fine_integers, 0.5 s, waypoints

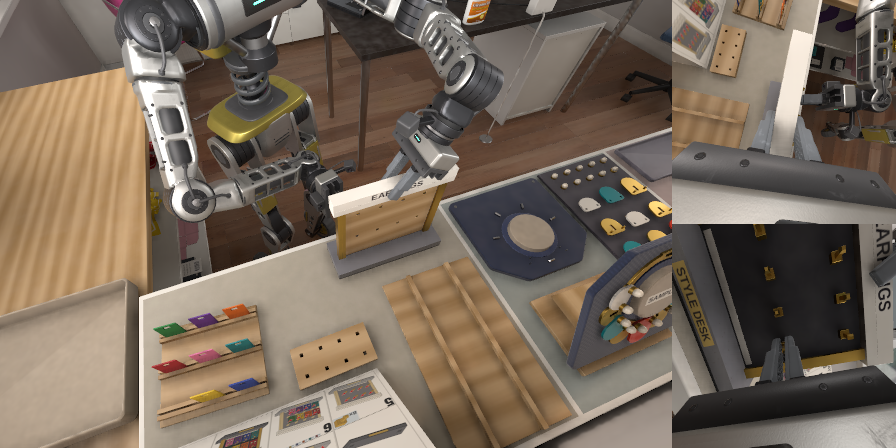R 443 -138 917, 96 -29 -1, 1 0 100, 5. L 500 -98 1047, -24 -44 -86, -87 49 -1, 26. Base. Camera 677 -439 1491, -38 40 -83, 76 65 -3
44288,-13760,91714,13429,10007,9816,525,49963,-9754,104734,13455,-23020,3704,2560,0,0,0

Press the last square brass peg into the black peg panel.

45908,-14825,91770,13441,9993,9794,0,49684,-9564,103435,13176,-23129,3403,0,5,-4,-1
